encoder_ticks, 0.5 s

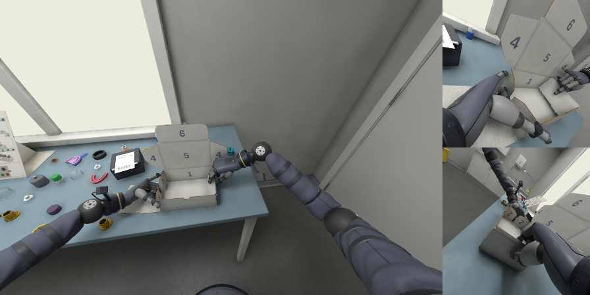R joints 40 29 -40 95 91 -68 -51, 499 -24 56, 1 37 -93, 1 93 37, 2, tips 14 39 125, 16 66 127, 6 47 66, -9 41 59, -21 40 54. L joints 18 63 -43 102 135 -24 -7, 487 182 35, -8 -92 -39, -100 8 0, 96, tips 47 27 113, 21 -139 102, 6 -45 74, -10 -40 66, -16 -44 97. Torso joints 630. Base. Camera 131 -10 551, 76 -8 -65, -10 -99 0
2504,2373,1590,3125,3088,1272,1463,2,14,39,125,16,66,127,6,47,66,-9,41,59,-21,40,54,2256,2764,1562,3214,3589,1769,1966,96,47,27,113,21,-139,102,6,-45,74,-10,-40,66,-16,-44,97,630,0,0,2048

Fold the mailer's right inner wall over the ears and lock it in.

2497,2366,1586,3106,3088,1276,1447,0,14,65,114,19,40,117,7,46,64,-10,42,56,-21,41,52,2251,2754,1562,3199,3597,1761,1965,96,48,27,113,22,-137,104,6,-45,75,-10,-40,66,-22,-44,98,630,0,0,2048
